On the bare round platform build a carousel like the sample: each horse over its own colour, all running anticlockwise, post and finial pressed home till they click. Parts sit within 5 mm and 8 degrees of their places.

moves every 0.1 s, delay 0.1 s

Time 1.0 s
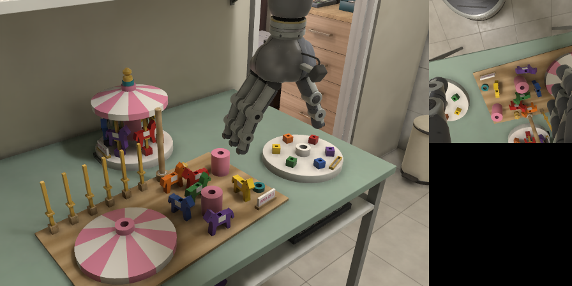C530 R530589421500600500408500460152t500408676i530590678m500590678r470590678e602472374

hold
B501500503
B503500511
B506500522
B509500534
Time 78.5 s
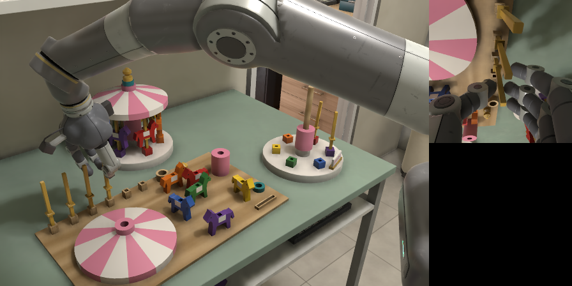C530 R437627444509596528429487569008t500483676i530522678m500514677r470522678e508527374

Rt500502499m500492497
Rt500504498
Rt500506497
Rt500507497
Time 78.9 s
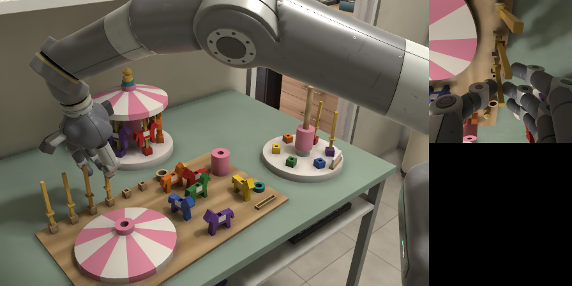C530 R437627444509596528429487569004t500484677i530522678m500511676r470522678e508527374

Rt500508497
Rt500508497
hold
hold
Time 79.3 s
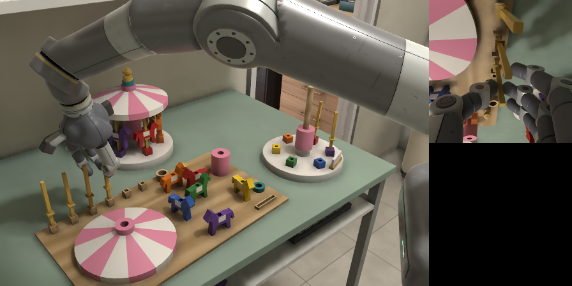C530 R437627444509596528429487569003t500485676i530522678m500512676r470522678e508527374

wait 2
R500499500
R500498500
R500493500
R500488500
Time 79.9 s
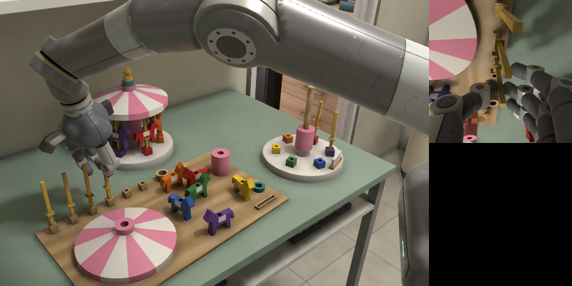C530 R437626444509596528429487569003t500485676i530522678m500512676r470522678e508527374

R501482500
R504478502
R514478506500501500500
R527479511500502500500
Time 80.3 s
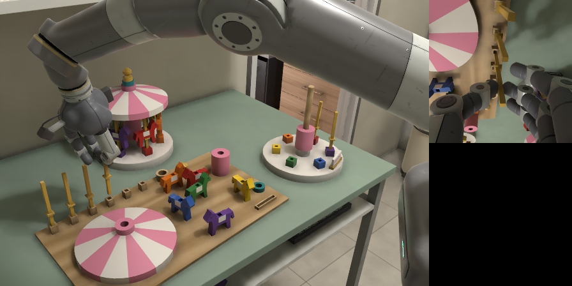C530 R438618445509596528429486569003t500485676i530522678m500512676r470522678e510523374

R542479514500502500500
R553480515500503500500
R559483514500504499500e525464493
R561485514500504499500e526467494
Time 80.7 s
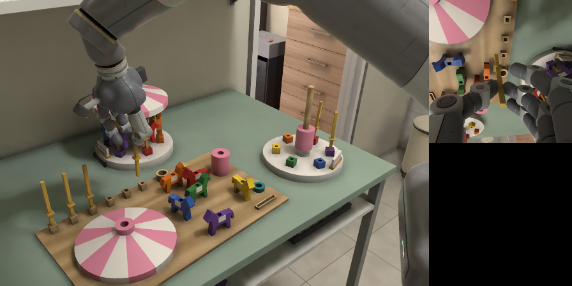C530 R458609451509596527432486572003t500485676i530522678m500512676r470522678e519507372

R561487513500504499500e528469497
R563489512500505499500e528471499
R563491512499505499500e527474500
R562493511499505499500
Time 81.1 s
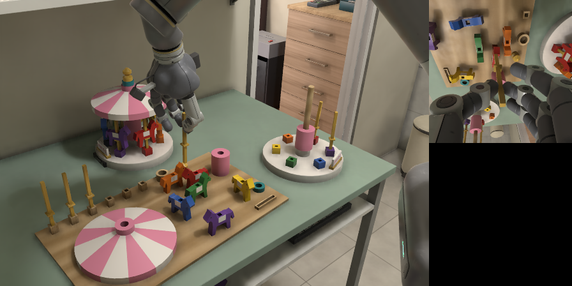C530 R486604457511596527437486576003t500485676i530522678m500512676r470522678e532493371

R563495512500506499500
R564497512500506499500
R563499513500506499500
R562502514500505499500
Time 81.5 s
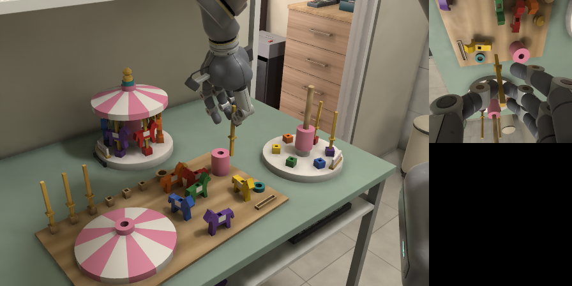C530 R514602462513596525443486581003t500485676i530522678m500512676r470522678e544483372

R561504514500505499500
R562506516500505499500
R560510518500504500500
R558513519500504500500
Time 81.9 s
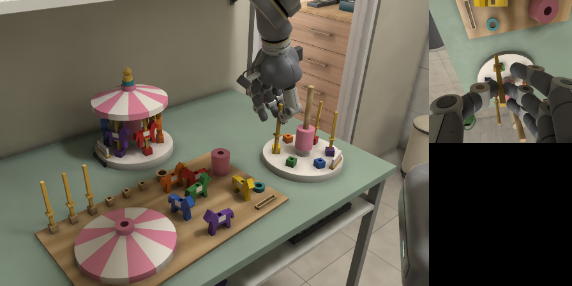C530 R542605469515596524449487585003t500485676i530522678m500512676r470522678e554478377

R553515520501504499500
R547516520501503499500
R537516518
R528514515500501500500
